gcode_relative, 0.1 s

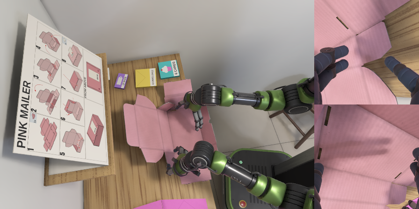R 556 -181 887, 11 24 -96, -73 68 9, 126, tips 0 -75 146, 12 74 146, -12 74 146. L 610 28 898, 30 -37 -88, 48 85 -19, 53, tips 0 36 146, 12 -34 146, -12 -35 146. Base. Camera 603 267 1966, 9 -42 -90, -99 -10 -5

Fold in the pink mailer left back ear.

T1 G91 G1 X7.0 Y-1.2 Z-5.9 A-2.5 B0.7 C2.8 S126.1
T2 G91 G1 X1.2 Y1.1 Z-1.8 A-0.4 B-0.8 C-1.7 S54.0
